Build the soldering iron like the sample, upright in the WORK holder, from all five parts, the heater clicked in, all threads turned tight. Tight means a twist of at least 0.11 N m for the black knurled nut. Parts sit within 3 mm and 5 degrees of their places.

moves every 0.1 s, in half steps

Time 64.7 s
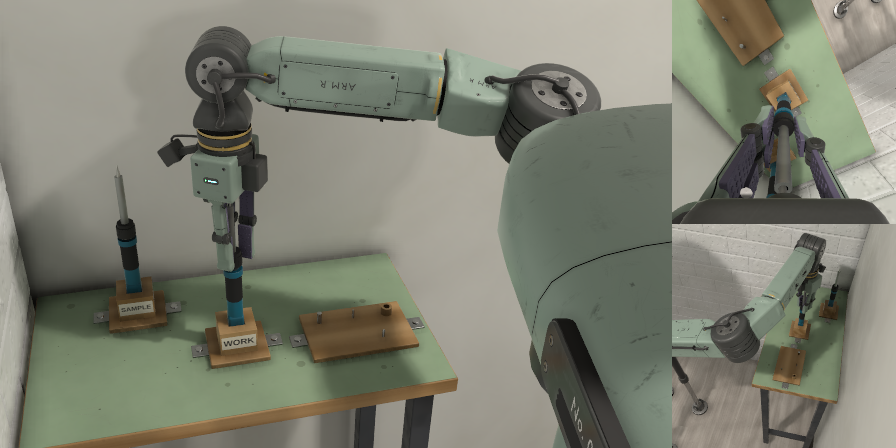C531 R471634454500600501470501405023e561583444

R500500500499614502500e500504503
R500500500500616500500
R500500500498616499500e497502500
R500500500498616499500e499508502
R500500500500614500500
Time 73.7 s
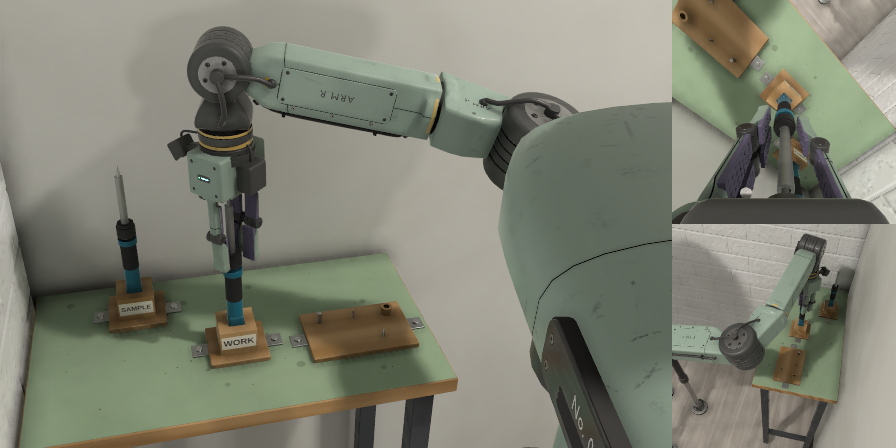C531 R472635455500600500455500411031e560594447

R498502499500384500500e500490497
R500498500500384500500
R502500501500384500500
R500500500500386500500
R500500500500384500500e504492498
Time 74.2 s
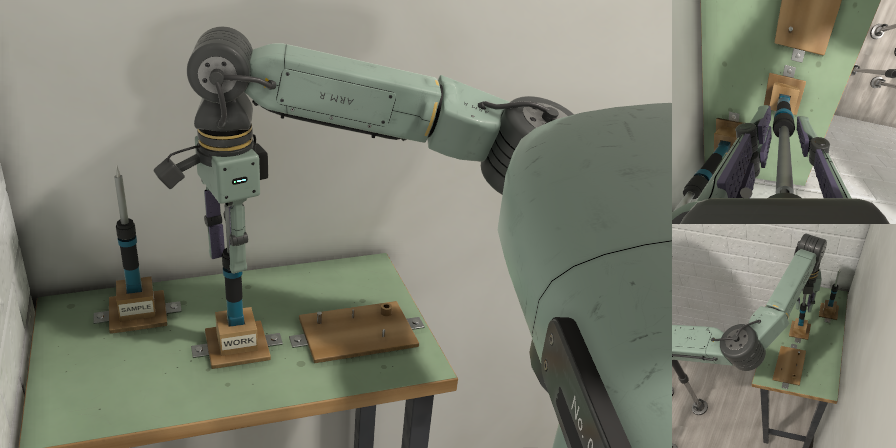C531 R472635455500600500555500416031e559594447

R500500500500386500500
R502500501500386500500
R500502500500386500500
R500500500500386500500e502490497
R498498499500386500500
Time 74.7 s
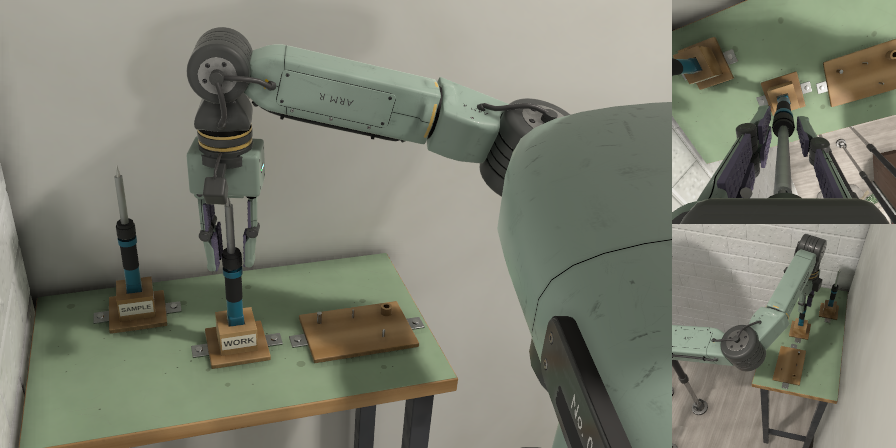C531 R471635454500600500600500505031e559594447

R500498500500386500500
R500502500500386500500
R500502500500386500500
R500498500500392500500
R500500500500432500500
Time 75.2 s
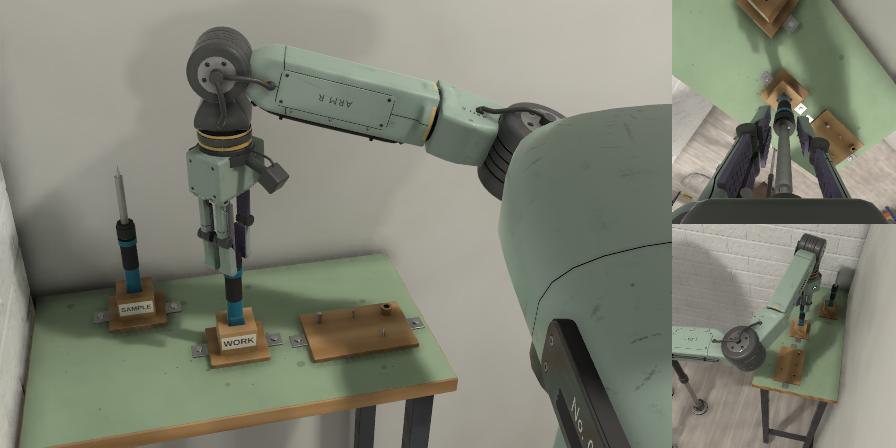C531 R471635454500600500548500588031e559596447

R500500500500474500500
R500500500
hold
R500500500500504500490
R500500500500516500500
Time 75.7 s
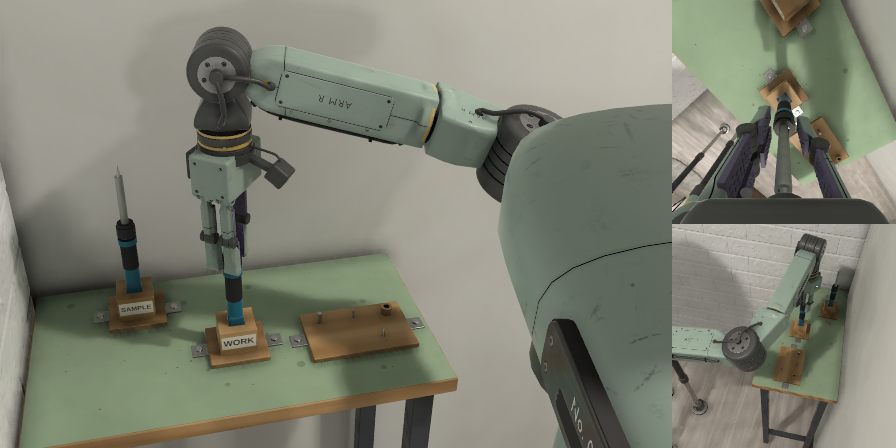C531 R471635454500600500539500592030e559597447

R500500500500536500500
R500500500500570500500
R500500500500598500500
R500500500500612500496
R500500500500616500500
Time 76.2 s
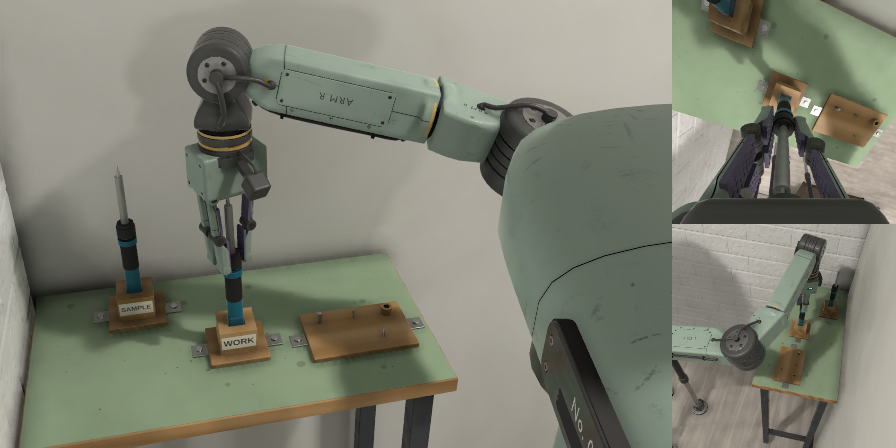C531 R471635454500600500582500557024e559594447

R500500500500614500500
R500500500500614500500
R500500500500614500500
R500500500500614500500
R500500500500612500500
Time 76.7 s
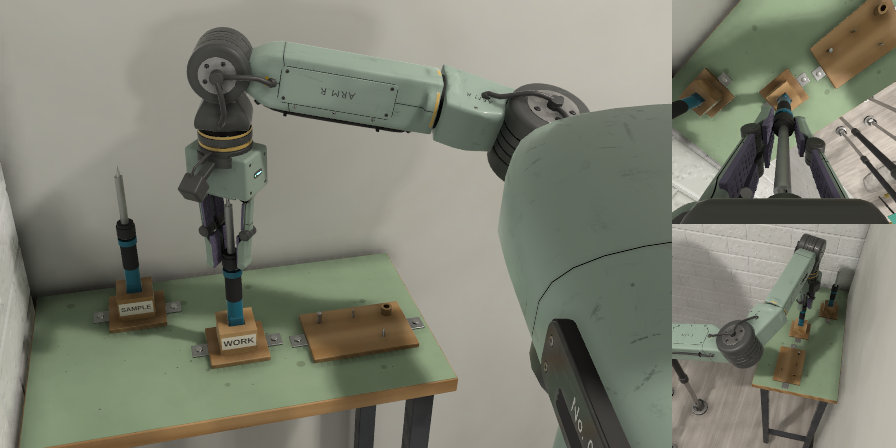C531 R471635454500600500586500450023e560589446

R500500500500616500500
R500500500498616499500
R500500500498614499500
R500500500500614500500
R500500500500614500500e502492497
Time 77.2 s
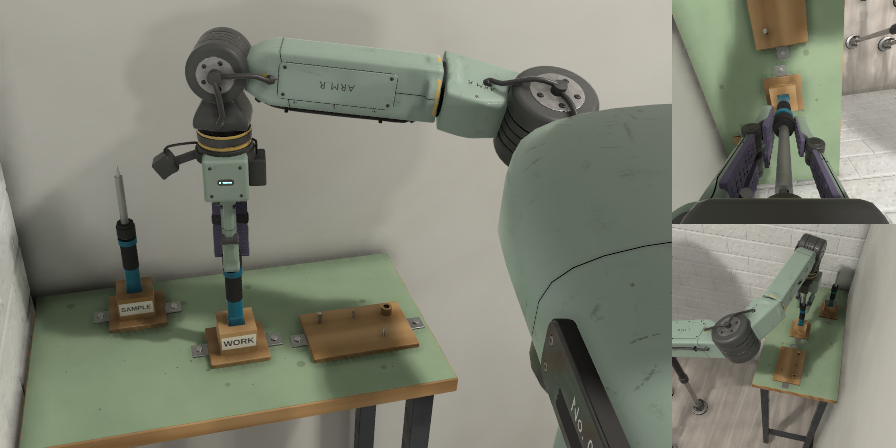C531 R471635454500600500501500400023e561583444

R500500500500616500500
R500500500500614500500e502490497
R500500500500614500500e500504503
R500500500500614500500
R500500500500616500500e500502500
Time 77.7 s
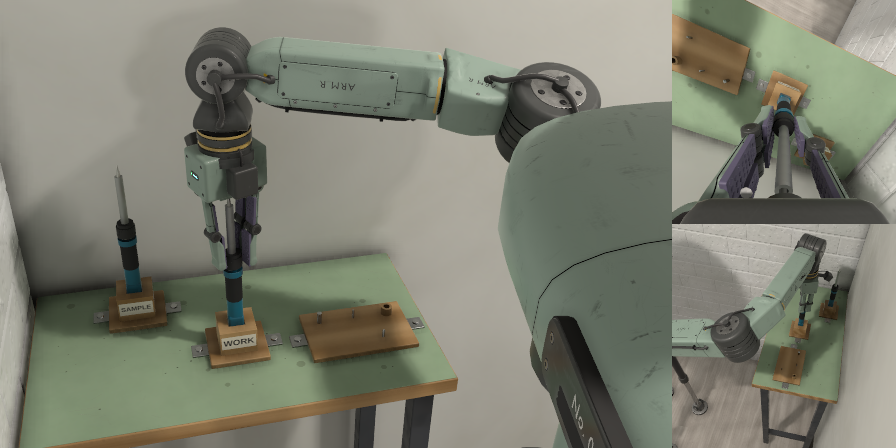C531 R471635455500600500414500448023e561583444

R500500500500616500500e500508503
R500500500500614500500
R500500500500616500500e500494497
R500500500500614500500e499504502
R500500500500616500500
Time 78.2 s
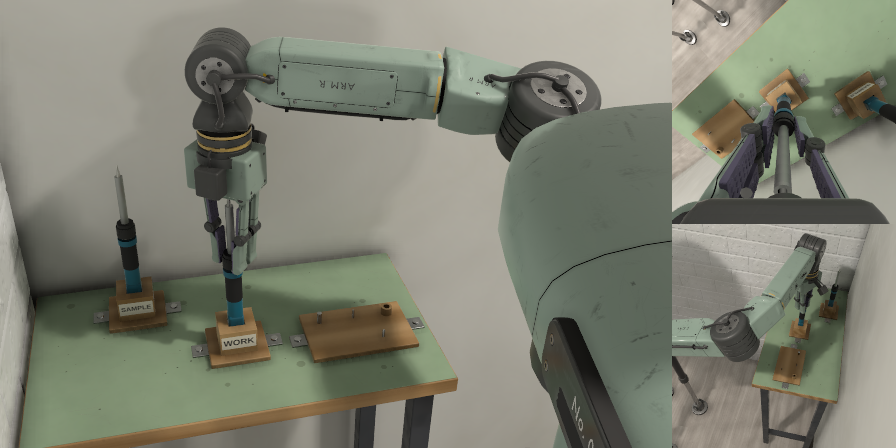C531 R471635454500600500412500548023e561583444

R500500500500616500500
R501500498500606500500
R500500500500570500500
hold
R500500500
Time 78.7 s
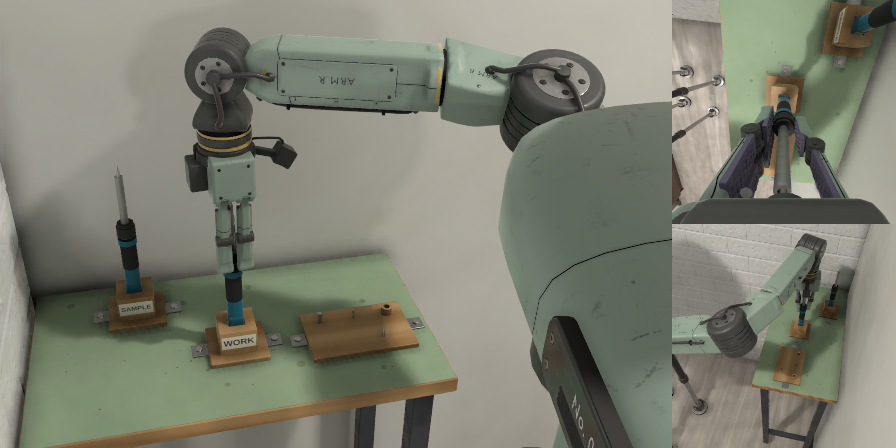C531 R471635455500600500466500594023e561579442

R500500500500500500500
R500500500500498500510
R500500500500484500507
R500500500500464500500e499516507
R500500500500430500500
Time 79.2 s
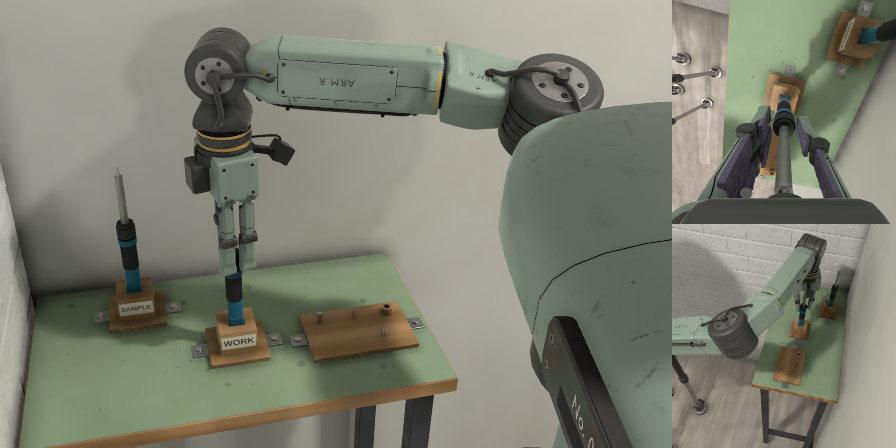C531 R471635454500600500449500586031e561580443

R500500500500404500500
R500500500500390500500
R501500498500388500500
R500500500500386500500
R500500500500386500500
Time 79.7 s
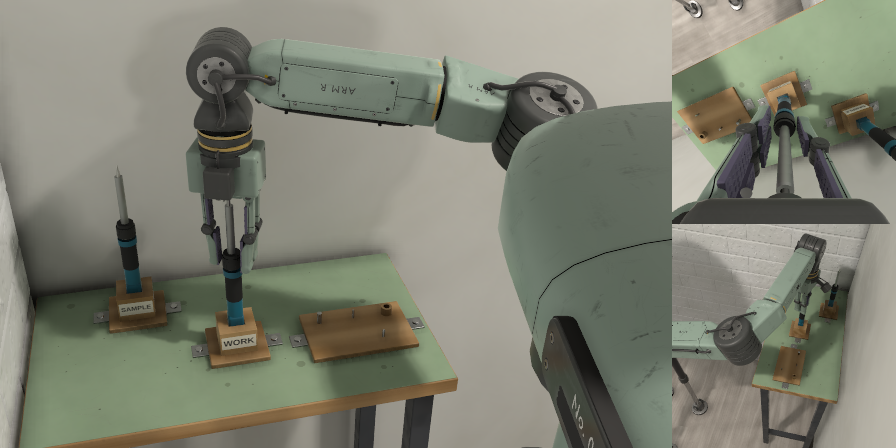C531 R472635454500600500401500514031e561586445

R500502500500388500500
R500502500500390500500
R500500500500388500500
R500500500500386500500
R500500500500386500500
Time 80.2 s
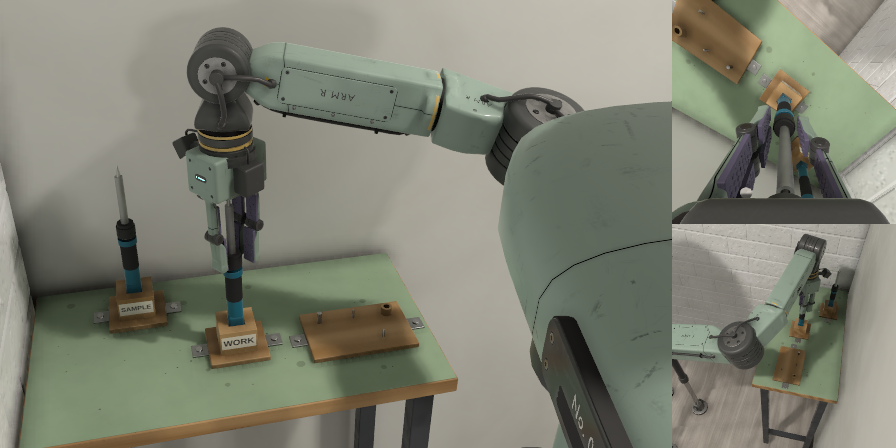C531 R472635454500600500437500422031e560591446

R500500500500388500500
R500500500500388500500
R498500499500388500500e498498499
R498500499500388500500
R500500500500388500500
